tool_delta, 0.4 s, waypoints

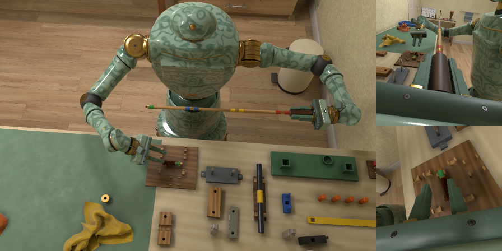R -102 1202 485, 80 59 -7, -21 18 -96, 27. L 402 1037 595, -100 1 5, 5 11 99, 25. Base. Camera 1295, 0 89 46, 100 0 0

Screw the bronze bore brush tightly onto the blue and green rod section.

R503498527500500474500 L501500500499501432475 B500500500
